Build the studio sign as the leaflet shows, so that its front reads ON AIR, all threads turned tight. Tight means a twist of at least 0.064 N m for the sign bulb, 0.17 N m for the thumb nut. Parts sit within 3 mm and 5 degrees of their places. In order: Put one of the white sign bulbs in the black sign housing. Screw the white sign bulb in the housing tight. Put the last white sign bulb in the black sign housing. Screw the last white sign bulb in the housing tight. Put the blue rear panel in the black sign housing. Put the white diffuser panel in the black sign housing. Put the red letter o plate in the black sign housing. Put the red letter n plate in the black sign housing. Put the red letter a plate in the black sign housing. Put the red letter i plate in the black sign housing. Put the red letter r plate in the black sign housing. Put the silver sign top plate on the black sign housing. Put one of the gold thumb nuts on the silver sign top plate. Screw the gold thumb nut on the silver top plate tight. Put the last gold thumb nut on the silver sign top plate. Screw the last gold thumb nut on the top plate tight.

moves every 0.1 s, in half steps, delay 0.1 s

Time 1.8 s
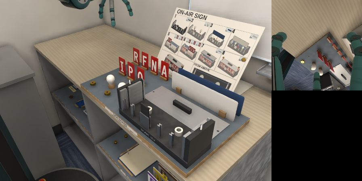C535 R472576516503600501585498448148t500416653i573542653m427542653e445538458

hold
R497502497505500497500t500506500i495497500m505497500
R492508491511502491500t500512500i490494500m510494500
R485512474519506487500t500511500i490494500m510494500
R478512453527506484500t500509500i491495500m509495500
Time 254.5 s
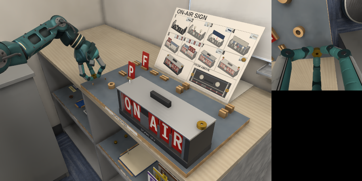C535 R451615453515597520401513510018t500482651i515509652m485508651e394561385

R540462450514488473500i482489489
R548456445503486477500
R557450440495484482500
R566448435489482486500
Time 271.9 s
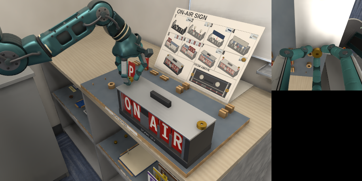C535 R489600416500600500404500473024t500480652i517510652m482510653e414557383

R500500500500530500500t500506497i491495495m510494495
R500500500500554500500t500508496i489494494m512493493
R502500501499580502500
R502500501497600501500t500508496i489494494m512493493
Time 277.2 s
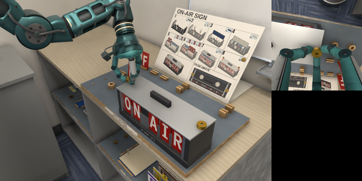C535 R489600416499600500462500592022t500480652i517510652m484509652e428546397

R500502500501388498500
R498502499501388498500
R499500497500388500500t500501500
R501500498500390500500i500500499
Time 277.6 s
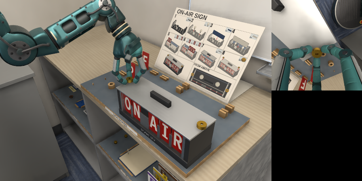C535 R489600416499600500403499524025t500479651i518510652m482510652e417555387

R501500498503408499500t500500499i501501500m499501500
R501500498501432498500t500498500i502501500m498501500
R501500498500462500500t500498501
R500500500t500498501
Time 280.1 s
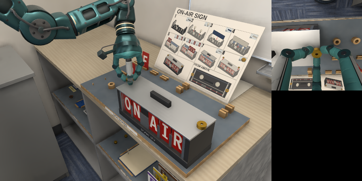C535 R489600416500600500490500599019t500482652i515509652m484509652e431544398

R500498500500492500500t500502499i497498499m503498499
R502500501502472501500t500499500i501500500m499500500
R500500500502446501500t500499500i501501500
R500500500500418500500t500498500i501501500m498501500
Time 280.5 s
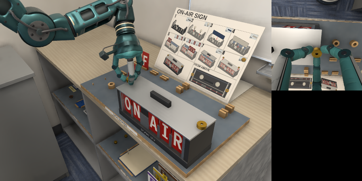C535 R489600416499600500468499595022t500480652i517510652m484509652e428546397

R501500498500398500500t500498500i501501500m497502500
R500500500500390500500
R498502499501388498500i501501499
R499502497503388499500
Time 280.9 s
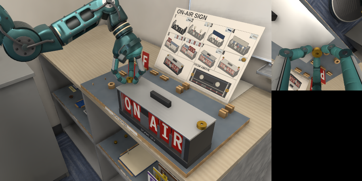C535 R489600416499600500410499544027t500479652i519511652m481511652e418554390

R499500497500390500500
R501498498501408498500t500499500
R501500498501432498500t500498500i501501500m499500500
R501500498500464500500i501501501
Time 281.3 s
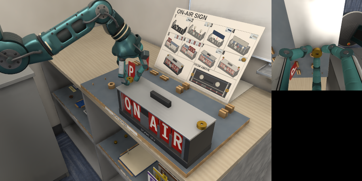C535 R489600416500600500403500478028t500478652i519511651m481511652e414557383

R500500500500488500500
hold
hold
Rt500502500i498499500m501499500
R500502500500502500500t500504500i496498500m503498500
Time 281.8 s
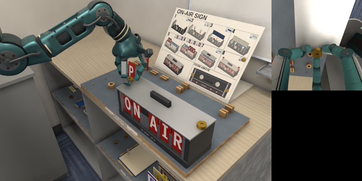C535 R489600416500600500404500472029t500477652i520512652m480511652e414557383

R500502500500504500500i496498500
R500500500500510500500t500504500i497498500m503498500
R500500500500530500500t500501499i497498498m502499499
R500500500499554502500t500504498i492495496m507496497
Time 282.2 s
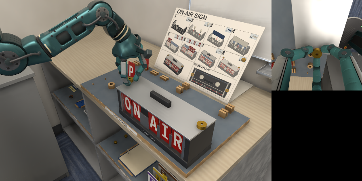C535 R489600416500600500401500483022t500481652i517510653m482510652e414557384

R499500502499580502500t500507496i488493493m511494494
R500500500500600500500t500509496m512493494
R502498501498610499500t500507497i491495496m509494495
R502498501498612499500t500508497i490494495m511493495
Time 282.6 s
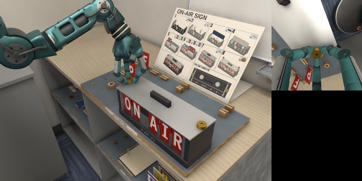C535 R489600416499600500409499541019t500482651i515509651m484509651e417555388

R502498501498612499500t500509496i488493494m512492493
R502498501500608500500t500510496i487492493m513492493
R502498501500590500500
R502498501500568500500
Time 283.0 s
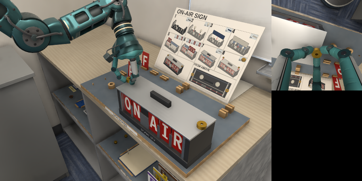C535 R489600416500600500473500596019t500482651i515509651m484509651e429546397

R500498500500538500500
hold
Rt500508496i489493494m510494494
Rt500506497i492495496m507495496
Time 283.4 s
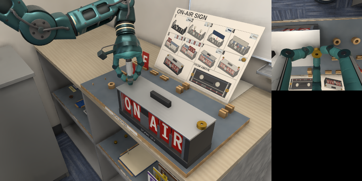C535 R489600416500600500489500599019t500482651i515509651m484509651e431544398

Rt500504498i494496497m506496497
R502498501500498500500t500502499i498499499m502498499
R502498501500492500500t500499500i501500500m500500499
R500498500500472500500m499501500
R500500500500448500500t500498500i501501500m498501500
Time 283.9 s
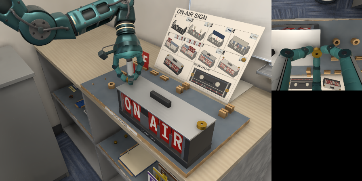C535 R489600416500600500480500598022t500481651i517510652m483510651e430545398

R498502499500420500500
R498500499500398500500
R499500497502388501500i500500499
R499500497502386501500
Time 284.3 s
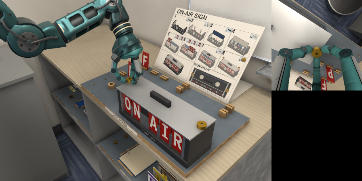C535 R489600416499600500428499570025t500479652i518510652m482510651e423550394

R499500497501388498500t500499500i501501500m499501500
R501500498501392498500i502501501
R501500498501408498500t500498501m499501501
R501500498501432498500m499501501
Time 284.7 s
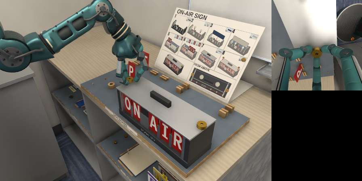C535 R489600416500600500401500488027t500478652i519511652m481511651e415556384

R500500500500464500500t500498501i501501500
R500500500500488500500
Rm499500500
hold
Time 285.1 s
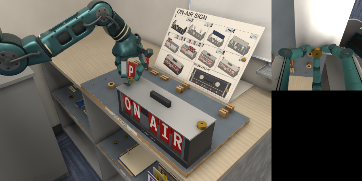C535 R489600416500600500404500472030t500476653i520512652m480512652e414557383

Rt500503500i498499500m502499500
Rt500505500i496498500m504498500
R500502500500502500500t500505500
R500502500500506500500t500501500i499499500m501499500
R500500500500510500500t500503498i496498498m504497498
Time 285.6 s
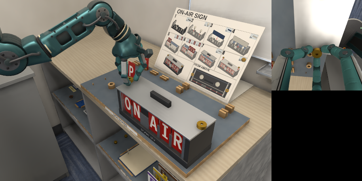C535 R489600416500600500404500473023t500481653i517510652m482510653e414557383

R500500500500530500500t500506497i492496496m509495496
R500500500499554502500t500504498i495497498m506497497
R500500500499580502500t500505498i494497497m508496496
R500500500500602500500t500507497i492496496m509495495
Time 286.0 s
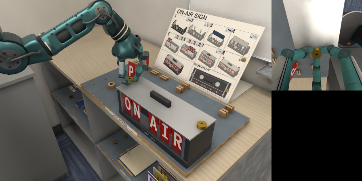C535 R489600416499600500400499503020t500482652i516509651m483510652e416556386

R500500500498612499500t500508496i491495495m511494494
R502498501498614499500t500509496i489494495m512493494
R502498501500614500500t500511495i488493494m514492493
R502498501500610500500i487493493m514492492
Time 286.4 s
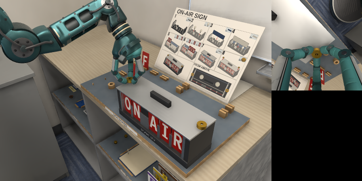C535 R489600416499600500435499576019t500482651i515509651m484509651e424550394

R502498501498592499500
R500498500498570499500
R500498500500538500500
Rt500509496i490494494m511493494
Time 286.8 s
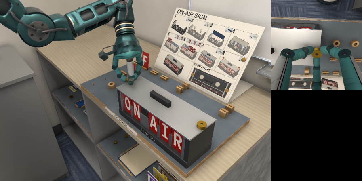C535 R489600416500600500490500600019t500483651i515509651m484509651e431544398

Rt500507497i492495496m509495496
R500498500500500500500
hold
hold
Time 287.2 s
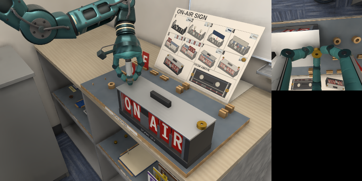C535 R489600416500600500492500600019t500482651i515509651m484509652e432543398

R500498500500498500500t500505498i494496497m507496497
R500498500502492501500t500502499i498499499m502498499
R500498500502472501500t500499500i501500500m499500500
R500500500500446500500t500499500i501501500m499501500
R500500500500418500500t500498500i501501500m498501500
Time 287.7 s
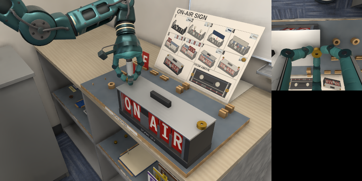C535 R489600416499600500478500597022t500481652i517510652m483510652e429546397

R500500500500396500500m498501500
R500500500501386498500
R499502497500384500500
R499502497500386500500
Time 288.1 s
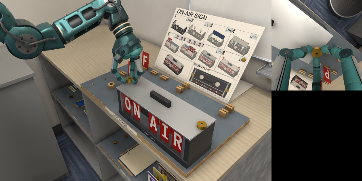C535 R489600416499600500416499554025t500479652i518510652m482511652e419554390

R501500498501390498500
R501500498501406498500
R501500498501430498500t500498500i501501500m499501500
R501500498500462500500
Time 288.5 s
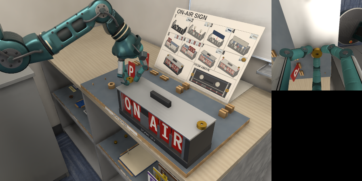C535 R489600416500600500402500482025t500479652i518510652m482511652e414557383

hold
R500500500i501501501
Rt500499501m499501501
Rt500501501i499499501m501499501
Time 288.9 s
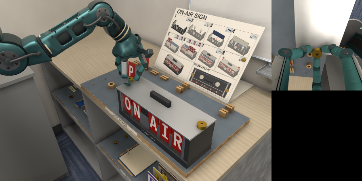C535 R489600416500600500404500472029t500477652i520511652m480512652e414557383

Rt500504500i496498500m503498500
R498500499500502500500t500505500m505497500
R498500499500506500500t500504499i495497498m505497498
R500500500500510500500t500507497i490494495m510494495
R500500500500530500500t500508496i488493494m512493494
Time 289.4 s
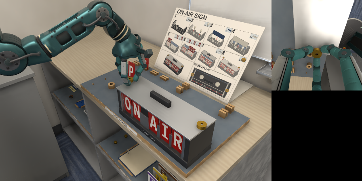C535 R489600416500600500403500475021t500481652i516510652m483510652e414557383

R500500500500554500500i490494495m510494495
R499500502500580500500t500506497i492495496m509495495
R501500503500602500500t500504498i494496497m507496497
R502500501500612500500t500505498
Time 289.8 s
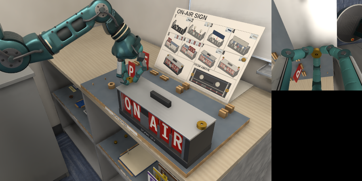C535 R489600416499600500402499522019t500482652i515509652m484509652e417555388

R502498501500614500500t500507497i491495495m509494495
R502500501500616500500t500508496i489493494m511493494
R502500501499612502500t500509496
R502498501497592501500m512493494
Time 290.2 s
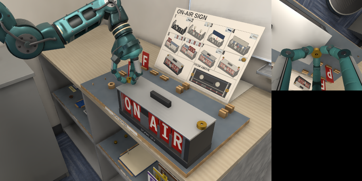C535 R489600416500600501452499588019t500482651i515509651m484509652e427548396

R503498499497568501500i488493494
R503498499500538500500m512492493
R501498498502514501500
hold
